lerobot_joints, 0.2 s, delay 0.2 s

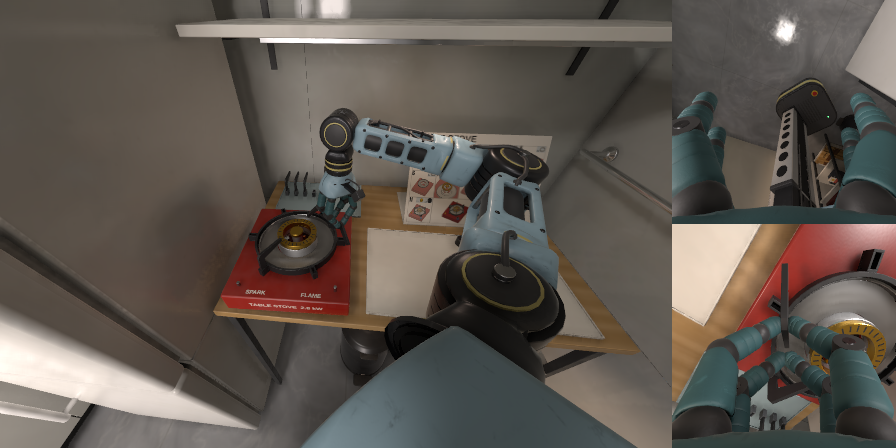R joints 83 85 -74 112 96 -97 -47, 401 -383 1008, -2 6 -100, 26 96 5, 0, tips 19 -7 131, 19 9 131, -19 6 130, -19 -5 130. L joints 77 141 -46 133 -61 110 -34, 156 459 1133, -5 7 -100, 83 -55 -8, 112, tips 19 66 131, 19 -66 131, -19 -66 131, -19 66 131. Torso joints 695. Base. Head -47 43. Camera 107 -61 1400, 49 -53 -69, -74 -68 0
{"right_j1.pos": 82.8, "right_j2.pos": 84.8, "right_j3.pos": -74.4, "right_j4.pos": 111.5, "right_j5.pos": 96.1, "right_j6.pos": -97.4, "right_j7.pos": -47.4, "right_grip.pos": 0, "right_thumb_x.pos": 18.6, "right_thumb_y.pos": -7.4, "right_thumb_z.pos": 130.9, "right_index_x.pos": 18.6, "right_index_y.pos": 9.0, "right_index_z.pos": 131.5, "right_middle_x.pos": -18.6, "right_middle_y.pos": 5.9, "right_middle_z.pos": 130.2, "right_ring_x.pos": -18.6, "right_ring_y.pos": -4.6, "right_ring_z.pos": 130.4, "left_j1.pos": 76.7, "left_j2.pos": 141.5, "left_j3.pos": -46.4, "left_j4.pos": 132.9, "left_j5.pos": -61.3, "left_j6.pos": 109.5, "left_j7.pos": -34.3, "left_grip.pos": 100, "left_thumb_x.pos": 18.6, "left_thumb_y.pos": 66.1, "left_thumb_z.pos": 131.1, "left_index_x.pos": 18.6, "left_index_y.pos": -66.1, "left_index_z.pos": 131.0, "left_middle_x.pos": -18.6, "left_middle_y.pos": -66.1, "left_middle_z.pos": 131.0, "left_ring_x.pos": -18.6, "left_ring_y.pos": 66.1, "left_ring_z.pos": 131.0, "t1.pos": 695.3, "forward.pos": 0.0, "left.pos": 0.0, "turn_left.pos": 0.0, "pan.pos": -47.4, "tilt.pos": 43.5}

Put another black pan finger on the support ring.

{"right_j1.pos": 83.1, "right_j2.pos": 86.1, "right_j3.pos": -73.5, "right_j4.pos": 118.9, "right_j5.pos": 96.3, "right_j6.pos": -99.9, "right_j7.pos": -31.0, "right_grip.pos": 0, "right_thumb_x.pos": 18.6, "right_thumb_y.pos": 5.6, "right_thumb_z.pos": 124.8, "right_index_x.pos": 18.6, "right_index_y.pos": -12.2, "right_index_z.pos": 119.9, "right_middle_x.pos": -18.6, "right_middle_y.pos": -10.9, "right_middle_z.pos": 120.6, "right_ring_x.pos": -18.6, "right_ring_y.pos": 12.7, "right_ring_z.pos": 119.9, "left_j1.pos": 76.7, "left_j2.pos": 141.5, "left_j3.pos": -46.5, "left_j4.pos": 132.9, "left_j5.pos": -61.3, "left_j6.pos": 109.5, "left_j7.pos": -34.3, "left_grip.pos": 100, "left_thumb_x.pos": 18.6, "left_thumb_y.pos": 66.1, "left_thumb_z.pos": 131.1, "left_index_x.pos": 18.6, "left_index_y.pos": -66.1, "left_index_z.pos": 131.0, "left_middle_x.pos": -18.6, "left_middle_y.pos": -66.1, "left_middle_z.pos": 131.0, "left_ring_x.pos": -18.6, "left_ring_y.pos": 66.1, "left_ring_z.pos": 131.0, "t1.pos": 695.4, "forward.pos": 0.0, "left.pos": -0.2, "turn_left.pos": 0.0, "pan.pos": -47.4, "tilt.pos": 43.5}
